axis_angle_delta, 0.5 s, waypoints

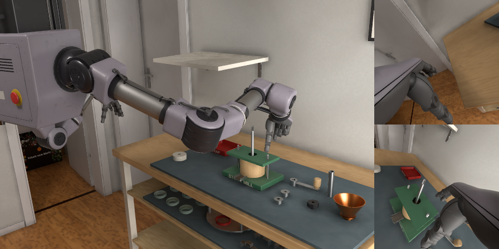R 498 -542 182, -1 19 -98, 97 24 4, 96, tips 15 -12 123, 26 105 125, 5 106 125, -11 40 66, -27 38 59. L 555 281 150, 0 0 -100, -100 0 0, 96, tips 15 12 123, 26 -105 124, 5 -106 125, -16 -106 122, -40 -102 103. Base. Camera -636 -1012 641, 77 55 -30, 57 -82 -5

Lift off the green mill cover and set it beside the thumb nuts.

right position: 3.4 7.2 5.6; rotation: 0.33 0.09 -0.94 28.6; thumb: 0.0 0.0 0.0; index: 0.0 0.0 0.0; middle: 0.0 0.0 0.0; ring: 0.0 0.0 -0.1; little: 0.0 0.0 0.0
base: 0.0 0.0 0.0
